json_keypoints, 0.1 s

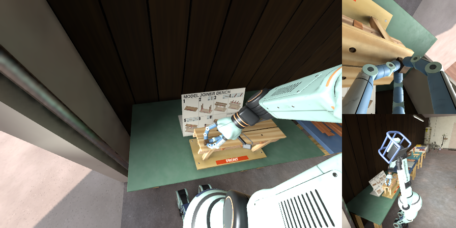R 236 -12 228, -1 48 -88, -2 88 48, 11, tips 0 -6 145, 16 7 146, -15 6 146. Base. Head -10 52. Camera 47 197 709, 61 -11 -79, -17 -99 0
{"arm": {"points": [236.8, -69.8, 333.1, 236.3, -25.7, 220.4, 235.8, 1.2, 235.2], "thumb": [0.0, -6.3, 145.1], "index": [15.9, 7.2, 146.2], "middle": [-14.9, 6.5, 146.3]}, "base": [0.0, 0.0, 0.000], "head": [-0.173, 0.906]}

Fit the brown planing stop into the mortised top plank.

{"arm": {"points": [236.8, -69.8, 332.9, 236.3, -21.0, 222.8, 235.9, -3.5, 232.4], "thumb": [0.0, -7.5, 144.9], "index": [16.7, 7.8, 146.1], "middle": [-15.6, 7.1, 146.1]}, "base": [0.1, 0.0, 0.000]}
